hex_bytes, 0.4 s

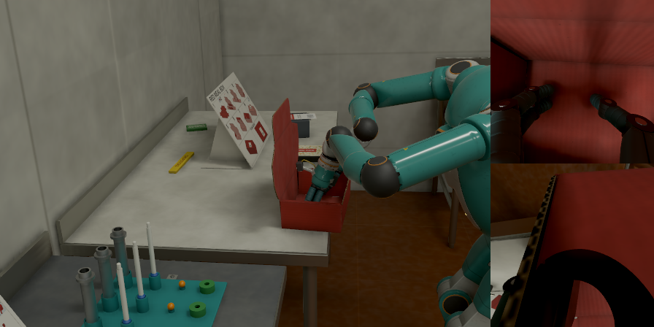R 205 720 1681, -55 82 15, -26 0 -96, 18, tips 0 -15 143, 12 22 145, -12 18 145. L 146 726 1526, -38 92 3, 24 7 97, 50, tips 0 34 145, 12 -33 146, -12 -35 147. Base. Camera 1548, -2 35 94, 100 5 0

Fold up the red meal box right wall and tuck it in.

7E17D27F77D772B804FFF8008417FA8007CF7FE8007C47FE8008008008008008008AC80080080080080080080081A7FF8007FD7FE
